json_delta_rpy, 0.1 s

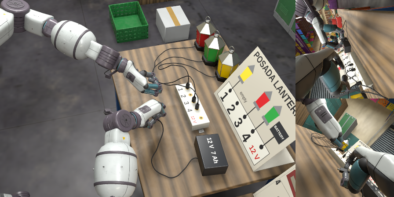R 760 57 82, 41 6 -91, 85 35 41, 1, tips 24 42 132, 27 71 135, 9 56 78. L 826 208 126, 91 0 -41, -1 100 -2, 12, tips 24 -36 133, 26 -81 135, 9 -54 93. Base. Camera 438 -676 1164, 23 60 -76, 94 -34 1

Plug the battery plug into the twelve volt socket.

{"right": {"position": {"x": 20.6, "y": -2.0, "z": 6.1}, "rotation": {"roll": -3.8, "pitch": -3.6, "yaw": 4.1}, "grip": 0.00, "thumb": {"thumb_x": 1.0, "thumb_y": 1.1, "thumb_z": -1.0}, "index": {"index_x": 1.1, "index_y": -2.0, "index_z": -1.0}}}
